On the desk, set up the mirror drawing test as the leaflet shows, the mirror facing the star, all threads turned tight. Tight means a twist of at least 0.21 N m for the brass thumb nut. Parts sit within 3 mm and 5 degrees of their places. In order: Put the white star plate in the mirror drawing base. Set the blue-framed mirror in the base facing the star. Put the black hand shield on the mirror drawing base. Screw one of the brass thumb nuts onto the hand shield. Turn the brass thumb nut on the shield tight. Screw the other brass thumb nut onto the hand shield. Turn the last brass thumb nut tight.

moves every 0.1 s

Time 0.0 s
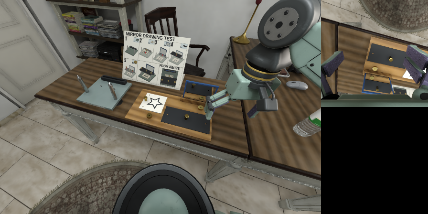C548 R551574311500600500400500505120e579540230

hold
Re503505503
Re507512507
hold
Re504507504
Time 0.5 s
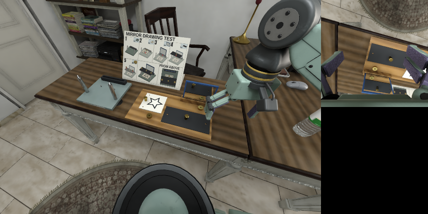C548 R551574311500600500400500505120e581544232

hold
hold
hold
B500501500
B502505500
B504512500
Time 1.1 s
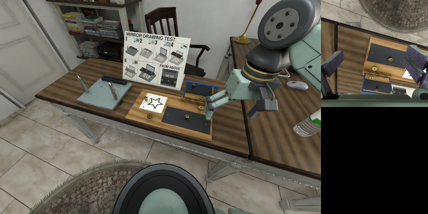C548 R551574311500600500400500505120e582544232

B506520500
B508527500
B510532499
B512536499
B512539499
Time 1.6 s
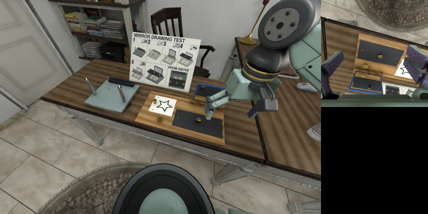C548 R551574311500600500400500505120e583544231

B513542500
B513543500
B513542500
B512539499
B512536499
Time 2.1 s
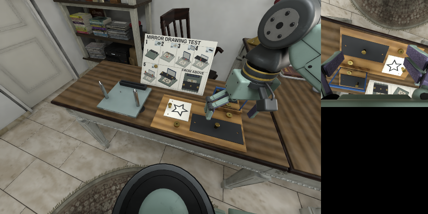C548 R551574311500600500400500505120e583544232

B510531499
B508526500
B506519500
B504512500
hold
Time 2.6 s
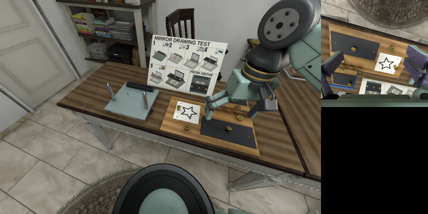C548 R551574311500600500400500505120e582544232

hold
hold
hold
hold
R497504506500492500460e497491501
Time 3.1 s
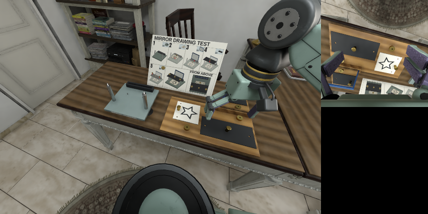C548 R551574311500600500400500504120e581544232

R493508512500483500460e499492508
R490511517500473500460e505502520
R488512519500467500460e509511528
R488513520500464500460e505504524
R488514521500464500460e504503524
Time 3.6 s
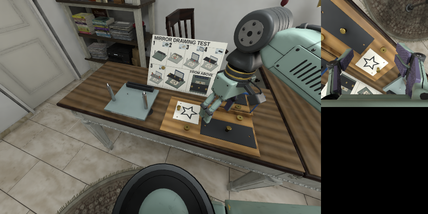C548 R545580320500600500412500453083e583544241

R488513521501464500463e506510528
R487513521501464501500e505509527
R487514521500463500500e501501525
R488514521500463500500e501504526
R488513520500464500500e502510528
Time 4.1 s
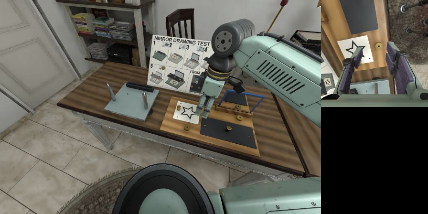C548 R539587331500600499458499409051e585547255

R488513520501464500500e500504522
R488514521501463500500e498502523
R488513521501464500500e499508526
R488513521500464500500e500516529
R488513520500464500500e497507525
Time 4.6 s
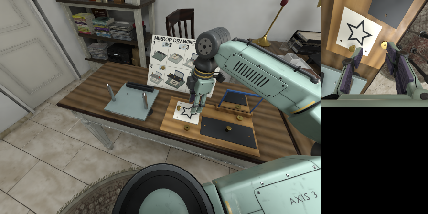C548 R533594342500600499522499402051e584551269

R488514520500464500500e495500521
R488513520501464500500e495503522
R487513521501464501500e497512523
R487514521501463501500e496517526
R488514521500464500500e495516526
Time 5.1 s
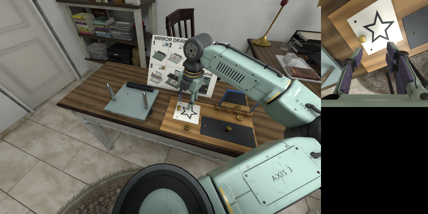C548 R526601352500600500576500435051e582555282

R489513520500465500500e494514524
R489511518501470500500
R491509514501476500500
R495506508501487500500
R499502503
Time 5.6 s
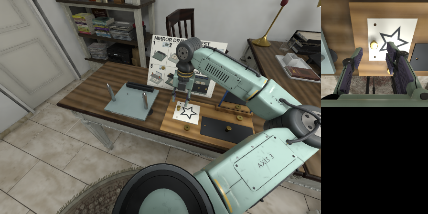C548 R522606359500600500596500471051e579561291

hold
R500499500500500500500
R500500500
hold
R499500500500500500488
R496501499
R492502498
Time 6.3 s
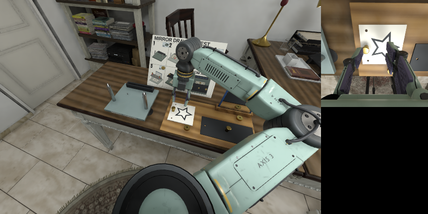C548 R521606359500600500596500471047e579562292

R487504497
R485505497500499500500e497497505
R486506497e497498505
R489508498
R494516499
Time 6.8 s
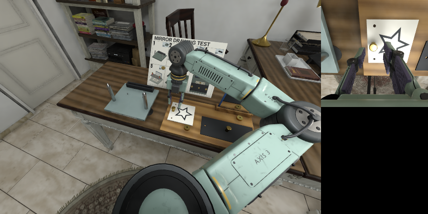C548 R515609358500600500596500472039e578561294

R498524500
R500526500
R500523500
R500513500
R500505500
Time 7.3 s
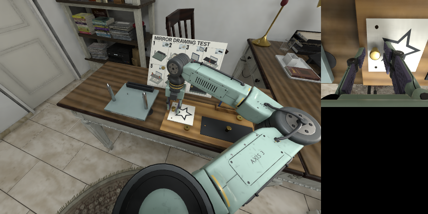C548 R514620358500600500596500472039e578568295

hold
R500500500500500500461
hold
hold
hold
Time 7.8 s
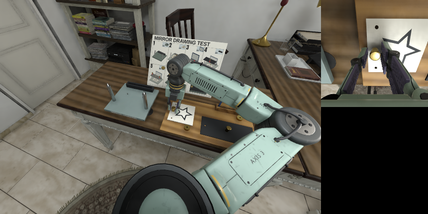C548 R514620358500600500596500472024e578568295

hold
hold
hold
hold
R500493500500501500500e500493499
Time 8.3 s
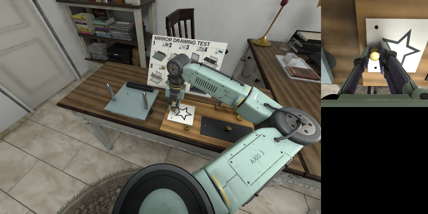C548 R514620358500600500596500472020e578568295

R500484500500502500500e499487499
R500472500500507500500
R500464499500512500500
R499459500500516500500
R499457501500518499500e494472500
